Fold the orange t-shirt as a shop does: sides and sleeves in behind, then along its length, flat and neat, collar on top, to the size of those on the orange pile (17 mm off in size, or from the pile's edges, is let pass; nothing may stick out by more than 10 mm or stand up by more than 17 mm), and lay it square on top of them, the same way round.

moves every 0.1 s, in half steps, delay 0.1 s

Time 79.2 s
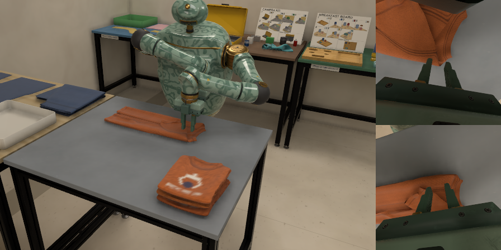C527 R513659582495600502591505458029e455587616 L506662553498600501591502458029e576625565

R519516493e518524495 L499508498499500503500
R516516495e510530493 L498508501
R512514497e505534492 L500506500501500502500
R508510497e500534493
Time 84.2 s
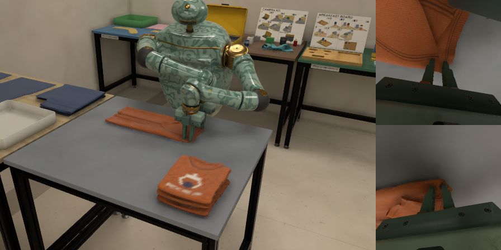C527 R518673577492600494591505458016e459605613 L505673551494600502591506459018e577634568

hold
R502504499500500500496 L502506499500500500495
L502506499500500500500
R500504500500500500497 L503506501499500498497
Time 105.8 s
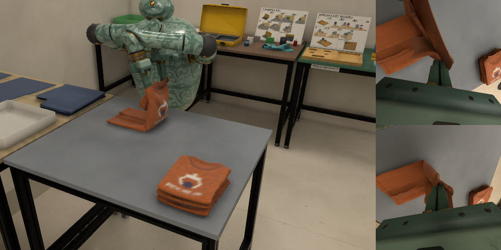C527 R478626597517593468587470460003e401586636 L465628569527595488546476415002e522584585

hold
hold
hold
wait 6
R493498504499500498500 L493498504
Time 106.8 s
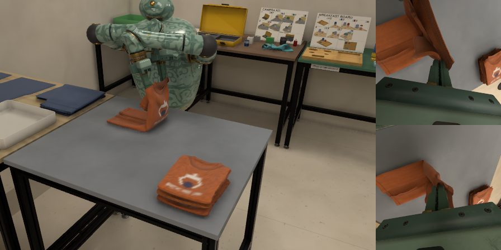C527 R478626597517593468587470460003e401586636 L465628569527595488546476415002e522584585

R487498509 L485498507499502498500
R479498511498502497500 L479498511498504497500e476484506
R475500514498500494500 L477500512497504495500e473478510
R474502515497500492500 L473500513497504492500e465478513
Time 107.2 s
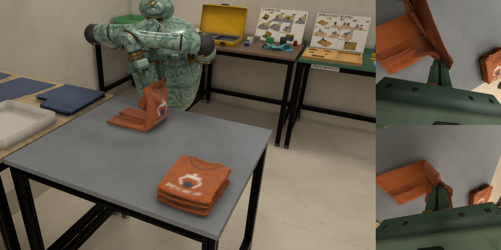C527 R475626598518593467586468460003e397587636 L462628570528595487545475414002e519582586

R472502516497500492500 L471502514497504492500e461480513
R468504516497500492500 L469504515497504492500e458486513
R466506517497500492500 L468504516497504492500e455492512
R466508517496500493500 L466508517497504492500
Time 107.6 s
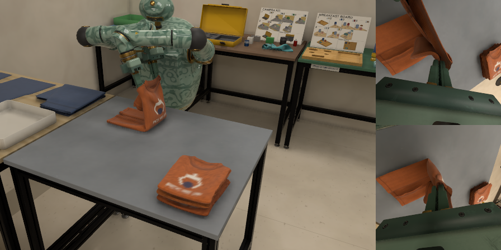C527 R468627602525590465583462461003e384592639 L455629574534593484540470414002e508578589

R466510517496500493500 L466510517497504492500
R466512517496500491500 L468510516497504492500
R468514516496500491500 L469512515496504491500
R469516515497500492500 L471514514496502491500
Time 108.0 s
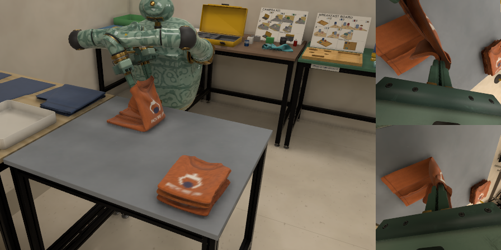C527 R461629605530587462581456462003e376596642 L449631577539590481537466413002e500578591

R473516513498500494500 L474514515497500492500
R477514512498500494500 L477514512497500495500
R480512510497500495500 L480512510497500495500
R484512508497500495500 L485510510497500495500
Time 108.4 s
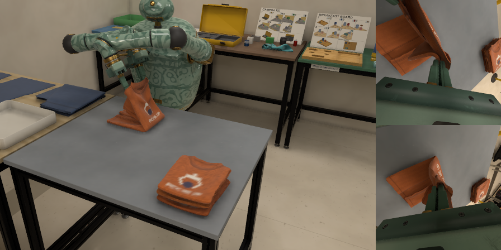C527 R455633608535585460579450463003e367601647 L443634579544587479534462414002e491579595

R488510508 L488508508
L495504503497500499500
hold
hold
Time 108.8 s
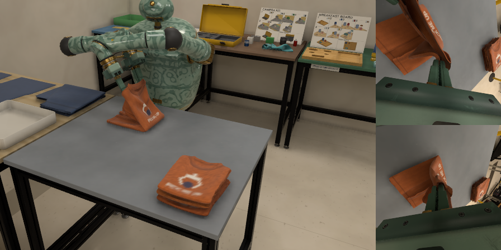C527 R452635609537583459577448464003e364604649 L440636581546586477533460415002e487581596

hold
hold
hold
R501498502499500498500
hold
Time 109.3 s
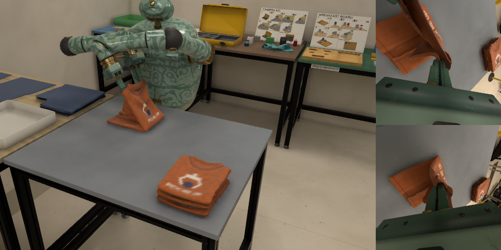C527 R452635609537583458577448464003e364605649 L440636581546586477533459415002e487580596

hold
hold
R495504503499500498500 L495502503501498497500
R489508505500500496500 L490508507500498496500
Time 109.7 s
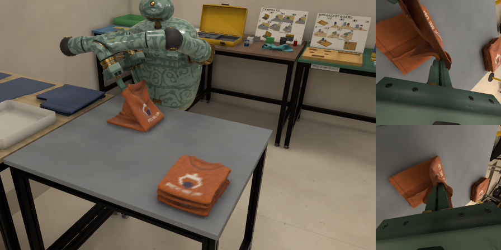C527 R452635609537583458577447464003e364605649 L440636581547586477533459415002e487580596

R484510508498500494500 L484512508498500494500
R482512509497500495500 L482514509498502494500
R480516510497500495500 L483516511498502494500
R480520510498500494500 L480518510497500495500
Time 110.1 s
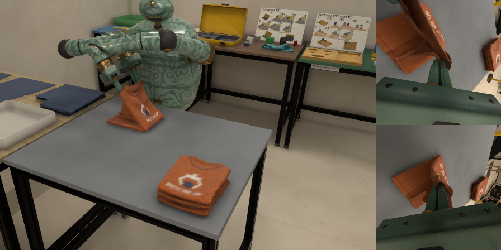C527 R448639611541580457575443465003e358610654 L436640583551583477531457415002e480583600

R480522513500500496500 L479520511497500495500
R480522510498500497500 L480522510
R482524509 L482522509499502498500
R483524511499500498500 L482522509499502498500
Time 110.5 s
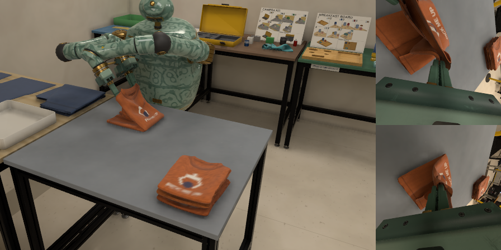C527 R443644613543579456573441466003e353615660 L431645585553581476530455416002e474588603

R485522510 L485520510
R488518508499500498500 L488518508499500498500
R492516505 L492516505499498498500
R493512504499500498500 L493512504497498499500
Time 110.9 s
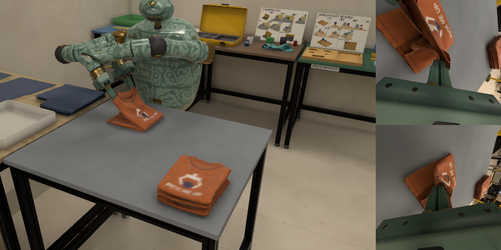C527 R441648615544578455572440466003e350618664 L429649586554580475529454416002e470591604

hold
hold
hold
R500500500
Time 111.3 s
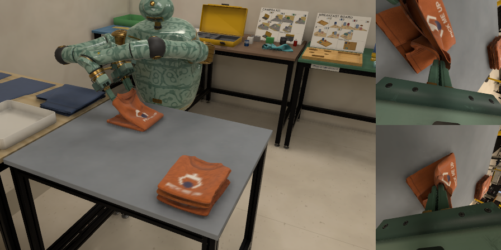C527 R440649615544577455572439466003e349620665 L428650586555580475530453417002e469592605

hold
R499502503 L498502501497498499500
R498506504502500499500 L498506501496494500500
R496510505 L497510502494492502500
R495512503501498497500 L494512502491490504500
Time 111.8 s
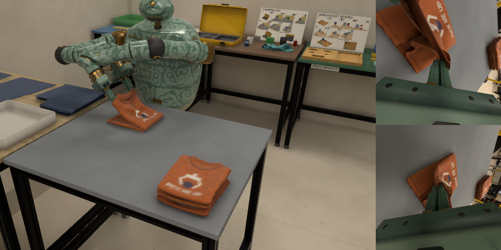C527 R440650615545578455572439466003e349620666 L428651586555580475531452418002e469593606

R496516505 L492514503489486505500
R494518506 L492516503488484503500
R494518506501498497500 L492518503488484503500
R496520505 L493520504486484504500
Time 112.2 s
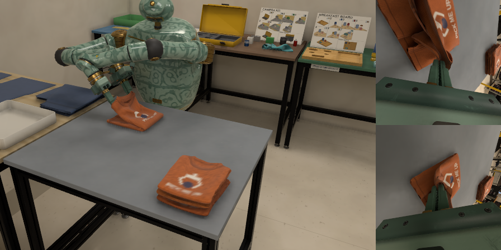C527 R438654616546577456571438466003e348623669 L426654586556579474541447426002e466595608

R496522505501498497500 L495520503484482505500e493518504
R498522504501498497500 L496520500484482505500e491524504
R496520505501498497500 L496522500486482504500e492524505
R496520505 L497520502488484503500e492524505
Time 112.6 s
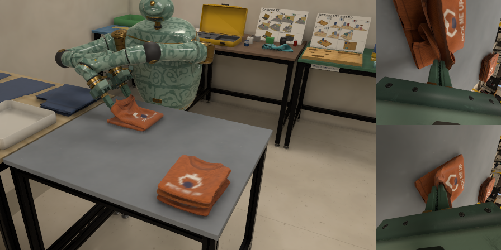C527 R437659617548576457570437467003e347627672 L425659587556578473552441438002e464599609

R498520504502500499500e499520510 L497518502488486503500e493522504
R499518503503498498500 L498516501489488505500
R501516502 L498516501491488504500
R501514502 L500514500492488503500
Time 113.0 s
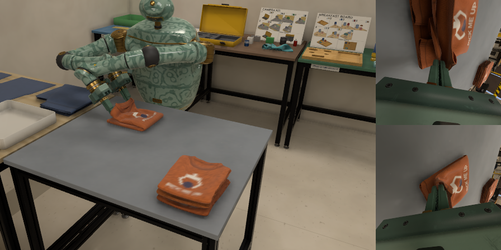C527 R437663617550576459570436467003e346630675 L424663587557577473560438450002e463604610

R499510503499500498500 L500512500492490503500
R499508503 L500508500492492503500e499516498
R501506502 L500504500496494500500
R502502499502500499500 L500502500
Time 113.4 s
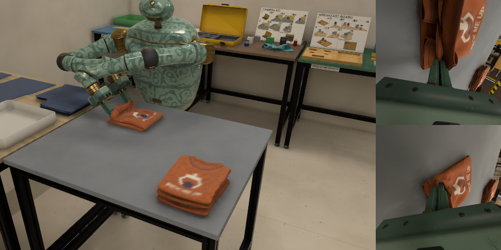C527 R436666618551576459569436467003e346632676 L424666587558577473565436458002e462606611

L501500502
R501498502
hold
hold
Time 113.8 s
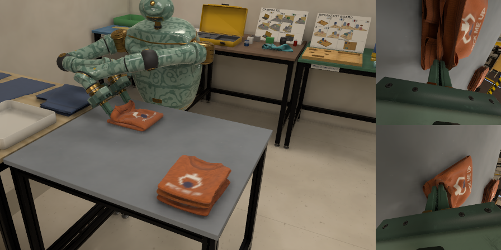C527 R437666618551576460569436467003e346632676 L424667587558577473565436459002e462607611

hold
R500498500500500500506 L500498500500500500515
L500498500500500500506
L501498502
hold
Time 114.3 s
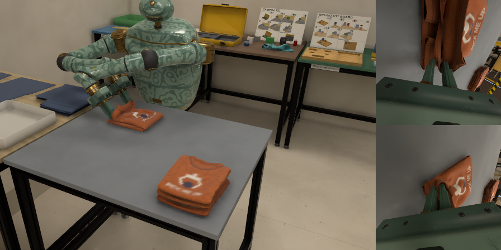C527 R437666617551576460569436467007e346632676 L424666587558577473565436459017e461607611

hold
hold
R501498502498500501507 L500498500498500501507
hold
